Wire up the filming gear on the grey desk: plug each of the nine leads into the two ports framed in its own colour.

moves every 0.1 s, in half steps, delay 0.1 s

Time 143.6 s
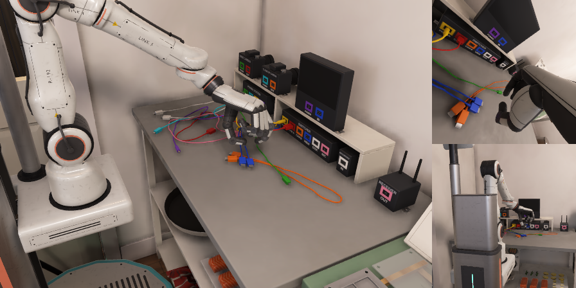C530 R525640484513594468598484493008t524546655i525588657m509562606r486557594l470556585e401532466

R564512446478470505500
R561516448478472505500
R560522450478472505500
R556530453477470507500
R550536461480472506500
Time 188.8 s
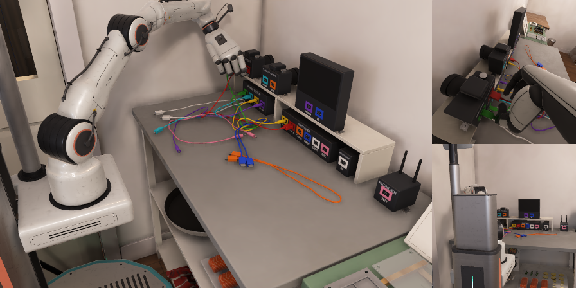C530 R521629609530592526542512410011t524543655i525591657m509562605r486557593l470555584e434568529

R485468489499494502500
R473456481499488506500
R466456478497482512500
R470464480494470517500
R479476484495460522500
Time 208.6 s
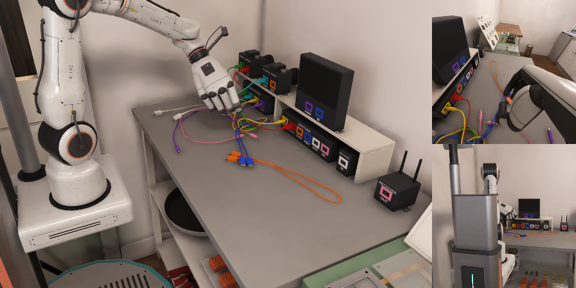C530 R516630523544589510523500403008t525545654i525588656m508562605r486557594l470556584e411533478

R515544404497510501500
R511554408499510502500
R508564418499510502500
R505566436499508502500
R501560459
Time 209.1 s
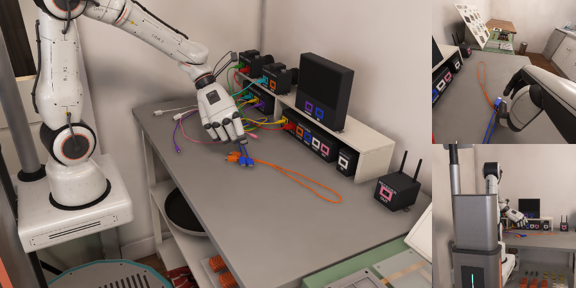C530 R519644498543590507514501401008t525545654i525588656m508562605r486557594l470556584e411533474

R500542480
R499520493
hold
hold
R500498500
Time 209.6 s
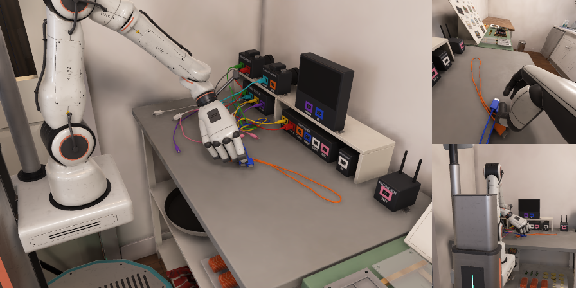C530 R519654492543590506513500401008t525545654i525588656m508562605r486557594l470556584e415533476

hold
hold
R500500500
hold
R500500500
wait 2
R510504502t499505500i500496500
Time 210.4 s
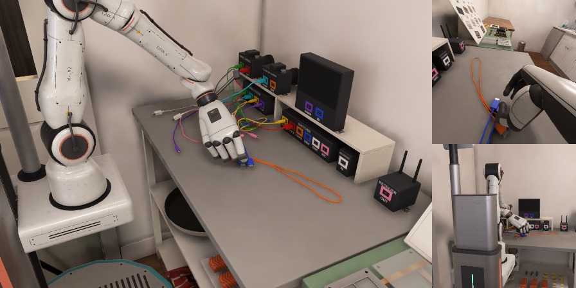C530 R519654492542590505513500401008t525545654i525588656m508562605r486557594l470556584e416533476

R519510506
R523514508t500504500i500495500
R521514507t500502500i500495500
R512518503t500502500i500495500
R504520500500500500500i500495500
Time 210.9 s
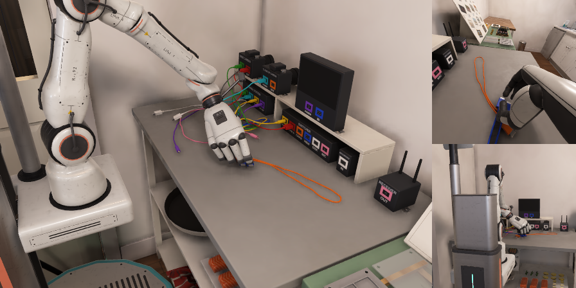C530 R524657494542591505513500401001t524550654i525584657m508562605r486557594l470556584e421535479

R498518499t500503500i501495500
R499510497t500503501i501495500
R501508483t500503501i501495500
R504508467i501496500
R504508458t499503501i500497501
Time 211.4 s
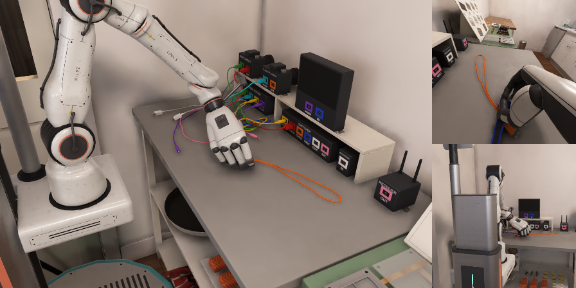C530 R525660493542590505513500401000t525554654i527577656m508562605r486557594l470556584e423536480

R504508458
R504506458t498503501i499499500
R504506458t498503501
R504502462t499501499i500497498m500500499
R503500464t500504497i501493496m500500496r500500497l500500498
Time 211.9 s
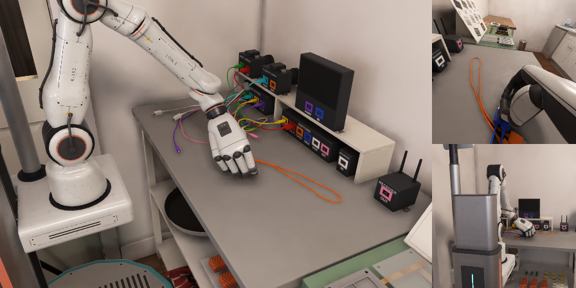C530 R526661483542591506513501401000t525557655i526576658m508562606r486557594l470556584e422535477

R503498479t501507495i502490494m500499495r500500496l501501496
Rt501506497i502492496m500500495r500500496
Rt500502500i500497499m500500495r500500496l502501496
R498498499t500500499i501499499m500500496r500500496l501501497
Rt500500499i500499499m500500497
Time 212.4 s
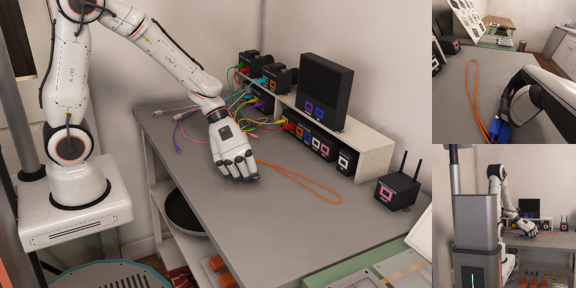C530 R527661478542591506513500401000t525557654i527574657m509562599r486557589l470557580e421535475

R498496504t500497499i500503499m500499500r500501500l500499500
R498490510t500493501i499509500m500499504r500500503l500498503
R499484508t500490501i499513500m500500508r500500506l500499506
R499478502i499511501r500500506l500499505
R498468499i499506500m500500503r500500503
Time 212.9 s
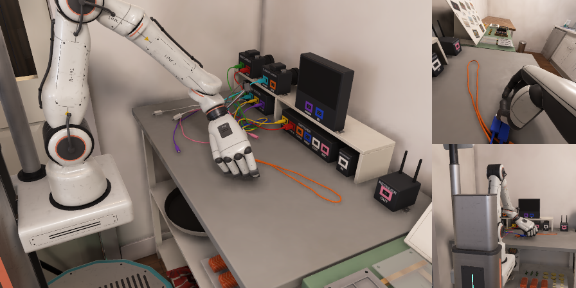C530 R526659480542591505513500401000t524550654i526582656m509561601r486557590l470556581e420534475

R498464499t500499500i499502500m500500502r500500502l500500502
R498476499
hold
hold
hold
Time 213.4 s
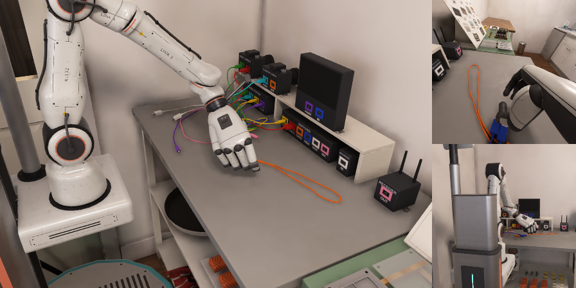C530 R526653480542591505513500401007t524546655i525588657m509561605r486557594l470556585e416533473

R500470500497494503500t500496500i499504500
R499444502490484507500
R497440503483470514500
R496456505477460518500
R497468507474456519500
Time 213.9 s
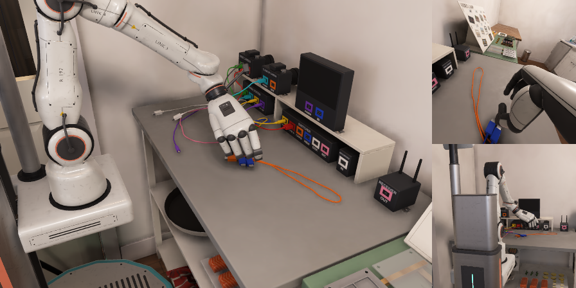C530 R526643480534594503529492405013t524543654i524592657m509561606r486557594l470556585e411532471

R496478509474456519500
R496486509474456519500
R495492506474458519500
R495496506477458518500
R494500508476456520500
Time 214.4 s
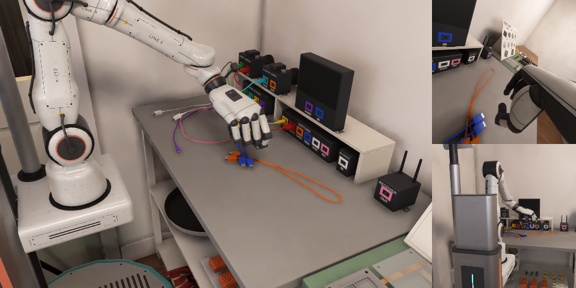C530 R524639482517598489567480428013t524542655i524592657m509561606r486557594l470556585e406532469

R494502508474456519500
R493504510475456517500
R493508510476456520500
R492512507476456520500
R492516507477458518500
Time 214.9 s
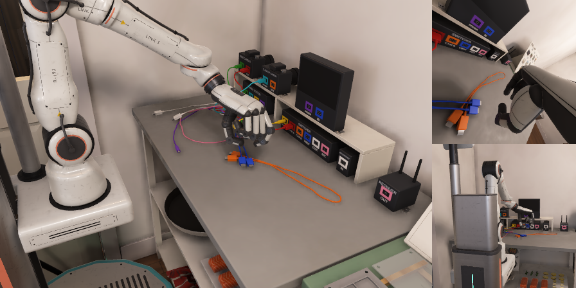C530 R522640483507595470593483468013t524542655i524592657m509561606r486557594l470556585e404532468

R491520509477458518500
R491532511476456520500
R491542511478458519500
R492550512485472513500
R497550512494488504500
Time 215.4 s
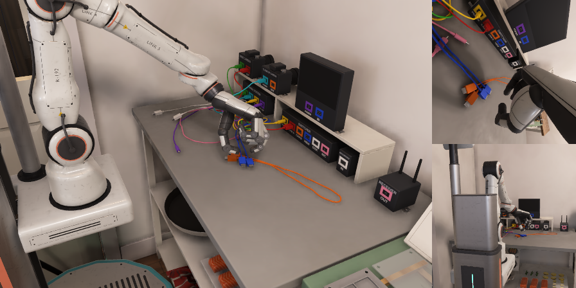C530 R519649485506587451600499509013t524542655i524592657m509561606r486557594l470556585e406532469

R498532505
R497510501
R498498499502500501500
hold
hold
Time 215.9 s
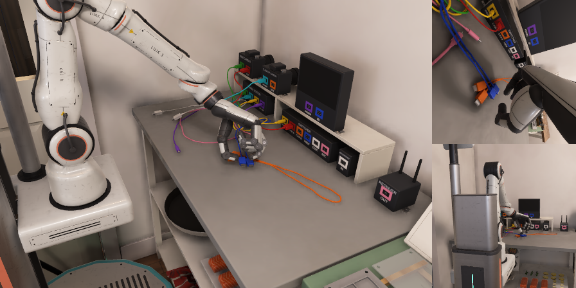C530 R519654487506586450599500512013t524542655i524592657m509561606r486557594l470556585e411532471

R500508489515504500500t500501500
R501516478528508502500
R502518477528506502500
R502516486519504502500
R500516491511502500500
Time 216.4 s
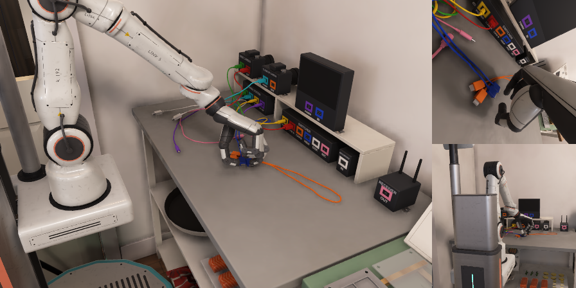C530 R519658484503594465600500508012t524543655i524592657m509561606r486557594l470556585e409532469

R499514497
R497508512
R497502525
R497498531
R498500534i500499500
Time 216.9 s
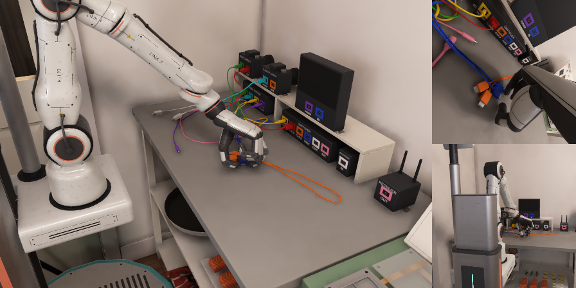C530 R519661487503595468600500508012t524543655i524592657m509561606r486557594l470556585e410532470

R496500533
R496500529
R498504514i500499500
R500508500i500498500
R500506496
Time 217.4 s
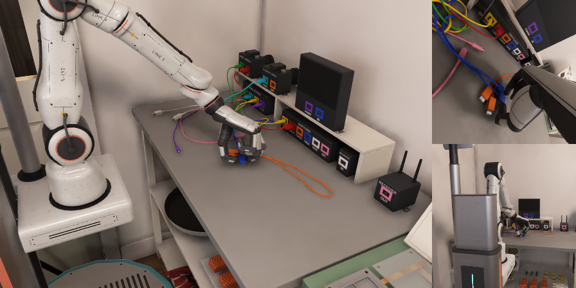C530 R518662494503595468600500508011t524543655i524591657m509561606r486557594l470556585e412533472

R499502497
Ri500499500
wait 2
R499500502
R499500506
R499502506i500499500
R499504502
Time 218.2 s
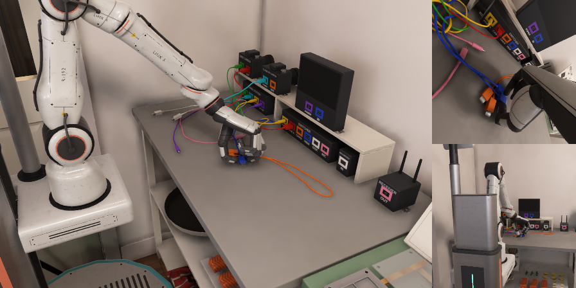C530 R519662495503595468600499508011t524543655i525590656m509561605r486557594l470556585e413533472

R498504499
hold
Rt500499500
hold
Rt500502500i500498500
Rt500505500i500496500
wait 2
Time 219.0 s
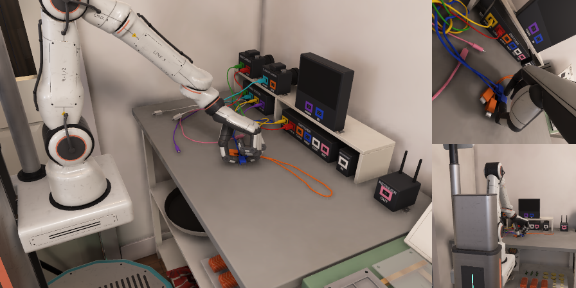C530 R519662495503595468600499508007t524546654i525588656m509561605r486557594l470556585e413533472

Rt500498500i500499500
Rt501502499i501497499m500500499r500500498l501500498
Rt501506497i501492497m500500496r500500496l501500496
Rt502511496i502489496m500499495r500500496
Rt501509496m500500495r500500496l501501496
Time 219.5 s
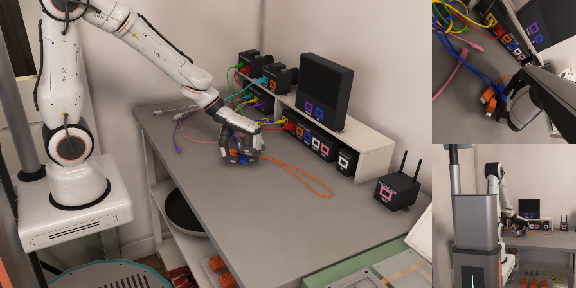C530 R519662495503595468600499508004t525548654i525586655m509561603r486557591l470556582e413533472

Rt501510496i502490496m500500495r500500496l501501496
Rt500509497m500500495r500500496
Rm500500496r499501496l500501497
Ri502489496m500500496r499501496l500501497
Rm500500496r500501496l500501497
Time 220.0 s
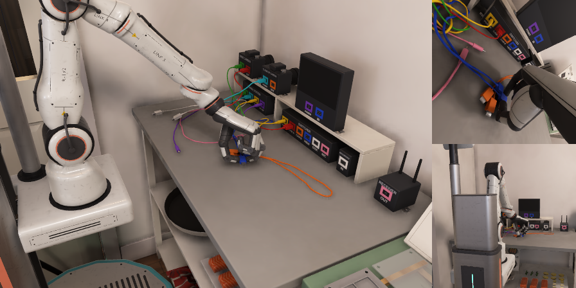C530 R519662495503595468600499508003t525549653i525586656m509561595r486557585l470557577e413533472

R498500499m500500496r500501496l500501497
R498494499
R498486499m500502498r499502498l500501498
R498476499t500507497i501492496m500502498r499502498l500501498
R498470499t500503499i500495498
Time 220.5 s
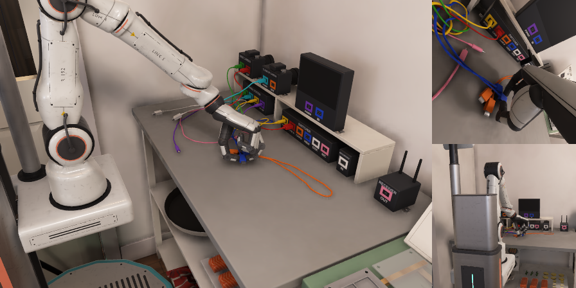C530 R519660495503595468600500508004t525549654i526586656m509562590r486559581l469559573e412533472

R499464497i500496498m500501499r500502498
R501466498t500503499
R501480498
R498496499
hold
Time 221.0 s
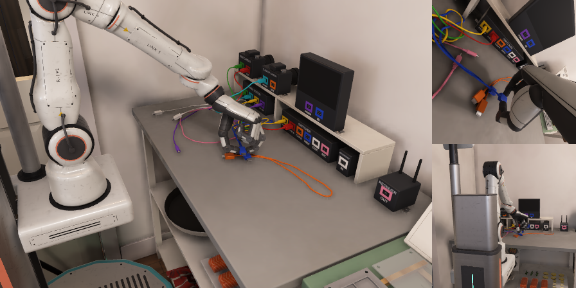C530 R519653495503595468600500508005t525548654i525586656m509564589r486561579l469560572e408532469

hold
R479488504
R456476511500502500500
R434468519499514502500
R424468527498526504500t500505498i501494497
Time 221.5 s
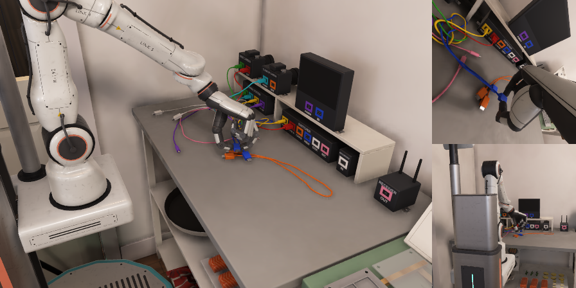C530 R512650496503595468600499506005t525548654i525586656m509564589r486561579l469560572e403532467

R424474532498534504500t500506498i501493497
R434482534498538504500t500507497i501492496
R445490534498538505500t501508497i502491496
R454494534498538505500t501509497i502490495
R461498533499540506500t501510497
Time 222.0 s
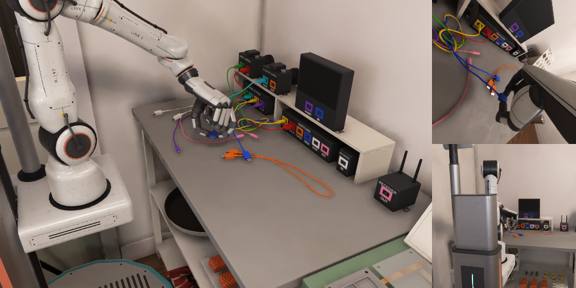C530 R494644505492594467597499474005t525548654i525585656m509564589r486561579l469560572e400532466

R465502533499540506500t501511496i502489494
R469504534498538505500
R472506533498538505500
R476506533498538505500
R480508535498538505500
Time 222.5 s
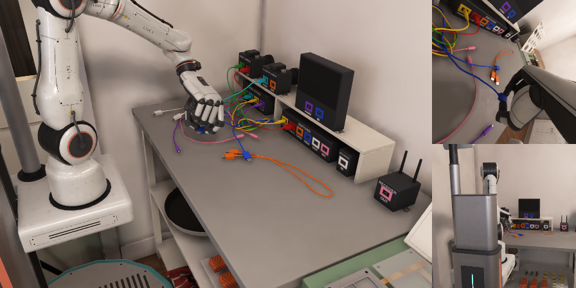C530 R485645515479593471581501442004t525548654i525585656m509564589r486561579l469560572e409533477

R482510536498538504500
R483510534498538504500
R484510535500538504500
R489510534500538504500
R491512535498538504500
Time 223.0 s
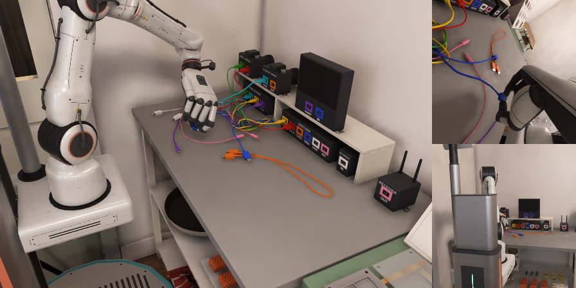C530 R479647525468593480556501417004t525548654i525585656m509564589r486561579l469560572e419537490

R491514535498538504500
R493518534499538502500
R493520534501538503500
R495524535501536503500
R498528534499536502500
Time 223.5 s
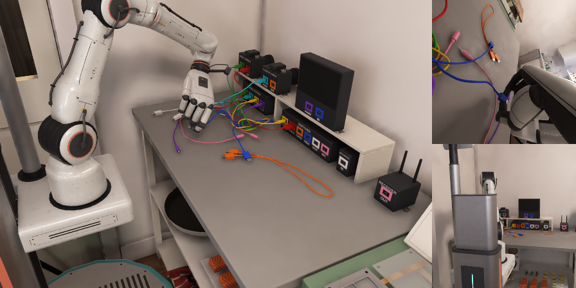C530 R477652536461592491523500403004t525548654i525585656m509564589r486561579l469560572e429544501

R498532528499528502500
R499534522501516503500
R498530510502508501500
R498522504
R501510498
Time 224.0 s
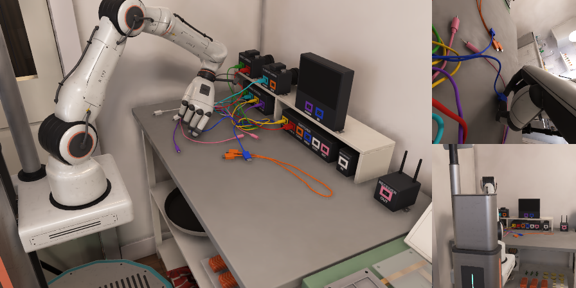C530 R476661543459591497504499400004t525548654i525585656m509564589r486561579l469560572e437551508

Rt500508497i502490495
Rt500510497i502489495
Ri502488495
hold
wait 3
Rt500509497i502490495
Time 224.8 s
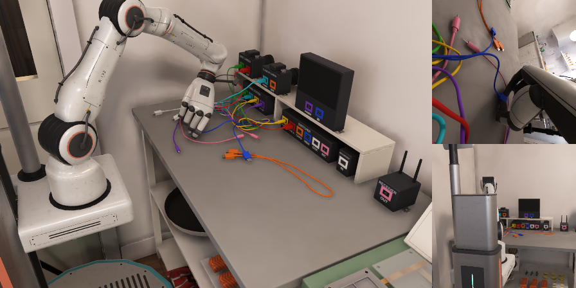C530 R477662543460591498504499400005t525548654i525585656m509564589r486561579l469560572e437551508

Rt500504499i501496498
Rt500499500i500501500
hold
Rt500498500i500502500
Rt500498500i499502500
Rt500496500i499505500
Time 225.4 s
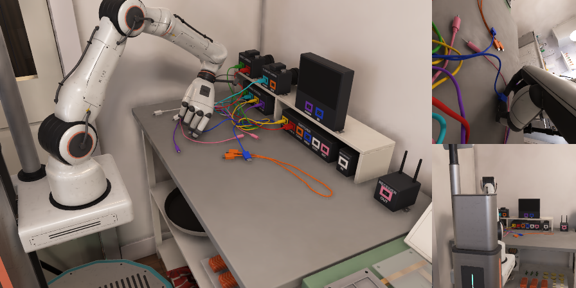C530 R477662543460591498504499400007t524547654i525587655m509564589r486561579l469560572e437551508

Rt500495500i499505501
Ri499505501
Rt501496500
R497498497t501498501
R497486497
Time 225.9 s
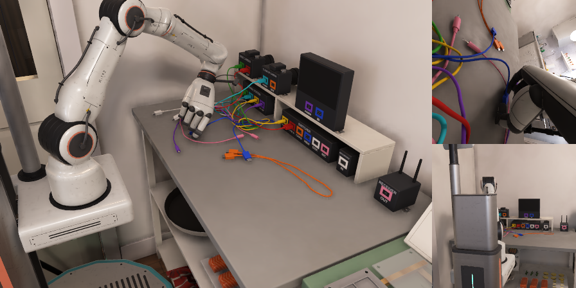C530 R477662543459591498504499400014t524542654i525591655m509564589r486561579l469560572e437551508

R500468496502498501500
R505454494500486500500t500501500i500499500m500499506r501498505l500498505
R512452488497472501500m500499508
R516458483497458503500m500499508r500497510l500497508
R521464479497450503500m500500509r499499506l501499505
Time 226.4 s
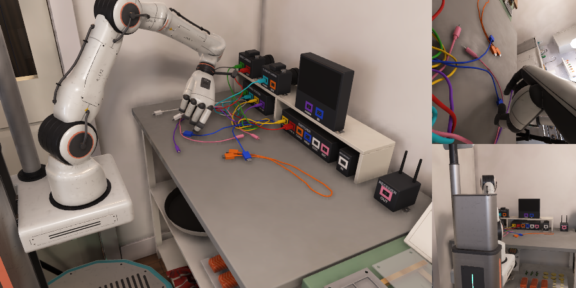C530 R478653542459591493515499401015t525541654i524592656m509563594r487559583l469558575e434549506

R522468475497448501500t499500500m500500508l500501504
R528470471497444501500m500500506r500500503l501500502
R533474467496444500500r500499504l501500502
R535476461496444500500m500500502r500499504
R539480456497446501500l500500502
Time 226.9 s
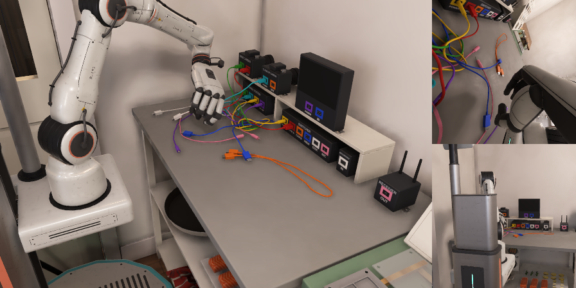C530 R486645534466590472561498420014t524541654i524592656m509562604r486558591l469557582e426543500

R544482452498446499500l500499502
R546484446496446498500r500500501
R550486443496446498500l501499501
R555492437498444499500
R560498431498446499500
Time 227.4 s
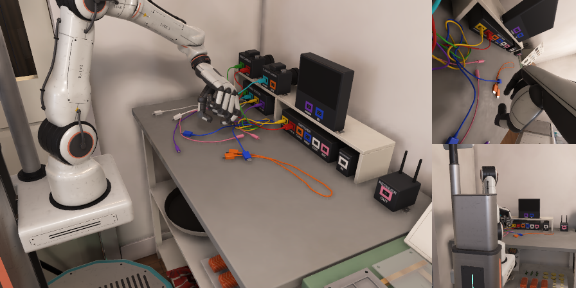C530 R499641520482588456592498460014t524541654i524592656m509562606r486557594l469556584e418536487

R564506426498446499500
R568514423498446499500
R562528427499452497500
R556542435499458497500
R537550457501474498500
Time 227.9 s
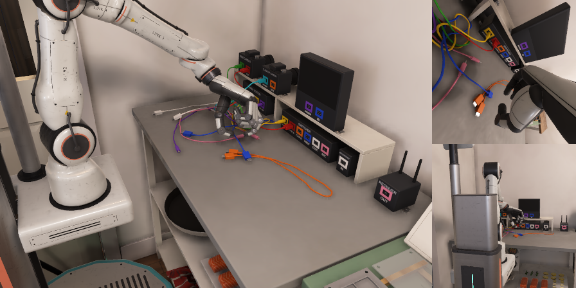C530 R518644501504587450600501509014t524541654i524592656m509562606r486557594l470555585e410532473

R518554480
R507536494502498496500
R500514500
hold
hold
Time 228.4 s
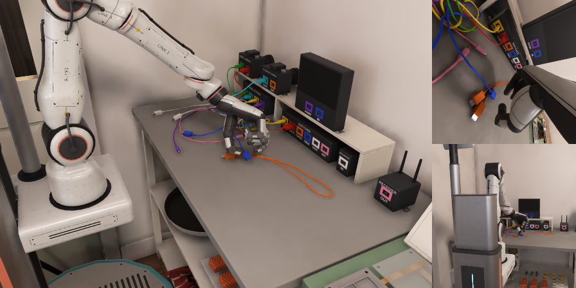C530 R524654495510587451598501521014t524541654i524592656m509562606r486557594l470555585e414533474

R500508504504492500500t500501500i500499500
R502516510506484501500t500502500m500500499r500500499
R503518508506486501500t501506498i501495498m500500497r500501497l500500497
R502518505506490501500t500501500i500499500m499500500r500500499l501500500
R500518504t501505498i501495498m500500498r500500498l500500498
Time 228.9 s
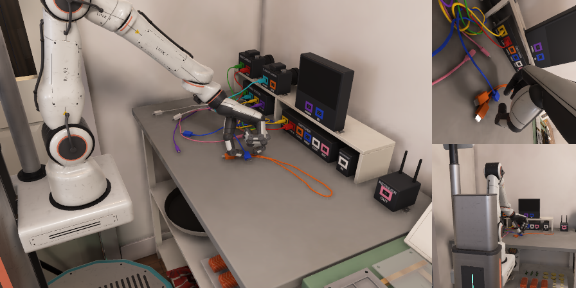C530 R524657497513588455596500528011t524544654i525590656m509562604r486557593l470555584e414533473

R498514504502498501500t500499501i500500501m500500502r500500502l500500502
R494508513t500498501i500501501
R491504520
R494504513
R501506498
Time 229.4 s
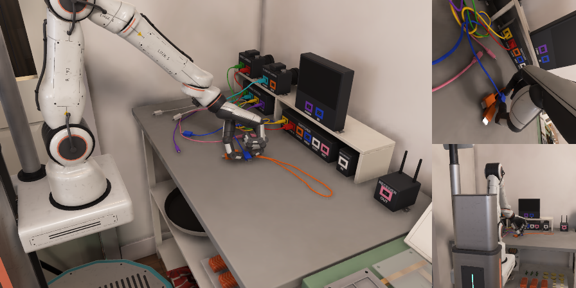C530 R523661500514589457595500531010t525544654i525590656m509562605r486557594l470555585e416533475

hold
Ri499501501
hold
Ri499502502
hold
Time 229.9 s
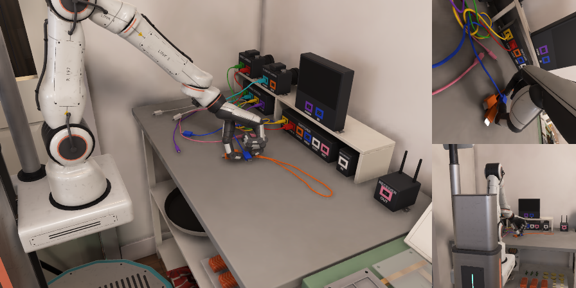C530 R523661501514589457595500531011t524543655i525589655m509562605r486557594l470555585e416533475

Rt500505500i500497501
R503500493i500496501
Rt500505500
R501504494t500498500i500499500
Rt500502498i500497498m500500499r500500499l500500499
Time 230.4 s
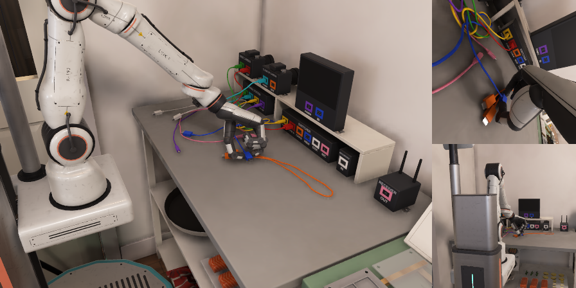C530 R524661500514589457595500531006t524547655i525587656m509562605r486557594l470555585e416533475

Rt501507497i502492497m500500495r500500496l501500496
Rt501512495i502489495
Rm500500495r500500496l501501496
Rt501510496m500500496r500500496l501501496
Ri502489496m500500496r500500496
